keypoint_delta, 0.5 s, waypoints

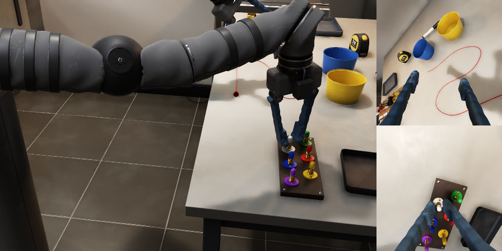R 221 502 765, 8 100 2, 95 -9 30, 16. L 214 412 1144, 73 67 11, -52 65 -55, 90. Camera 547, 1 53 85, 100 -1 0

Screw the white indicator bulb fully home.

R500500499533498475467502526 L500500500
